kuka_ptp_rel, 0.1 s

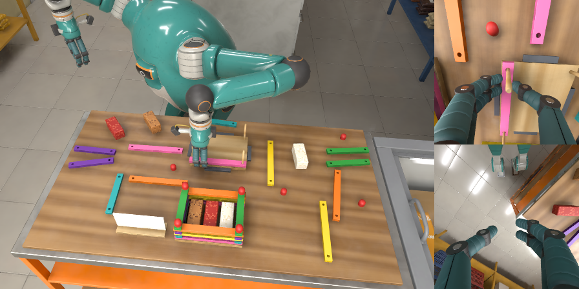R joints 146 56 -77 111 125 -94 -1, 369 -40 182, 0 0 -100, 0 100 0, 31, tips 0 -25 146, 12 23 147, -12 23 147. L joints 124 147 -91 136 -76 93 -118, 242 467 41, 1 1 -100, -70 -71 -1, 14, tips 0 16 146, 12 -14 147, -12 -14 147. Torso joints 376. Base. Camera 624 1008 839, -42 -52 -74, -78 63 0

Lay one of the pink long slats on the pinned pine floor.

R: GRIP(31.5)
L: PTP_REL {A1 -0.06, A2 0.01, A3 -0.17, A4 0.04, A5 -0.13, A6 -0.18, A7 -0.02}
L: GRIP(0.0)
L: SET_thumb({thumb_x 0.0, thumb_y 5.0, thumb_z 2.0})
L: SET_index({index_x 0.0, index_y -2.0, index_z 1.0})
L: SET_middle({middle_x 0.0, middle_y -2.0, middle_z 1.0})
